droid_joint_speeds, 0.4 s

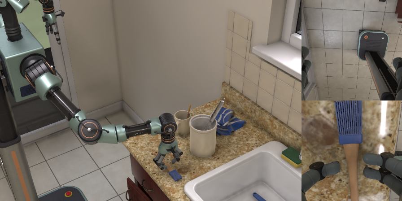R joints 18 52 65 49 -93 163, 453 -616 24, 0 0 -100, -100 4 0, 31, tips 0 -25 129, 12 23 131, -12 23 131. L joints 13 121 139 -59 76 -49, 314 325 316, 0 0 -100, 0 -100 0, 126, tips 0 75 145, 12 -74 147, -12 -74 147. Torso joints 802. Camera -253 -1779 1339, 39 72 -58, 86 -51 -5

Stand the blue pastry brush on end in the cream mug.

[0.02, -0.10, -0.14, -0.10, 0.10, -0.08, 0.75, 0.000, 0.000, 0.000, 0.000, 0.000, 0.000, 0.000, 0.000, 0.000, 0.00, 0.01, 0.00, 0.00, -0.01, 0.00, 0.00, 0.000, 0.000, 0.000, 0.000, 0.000, 0.000, 0.000, 0.000, 0.000, 0.000]
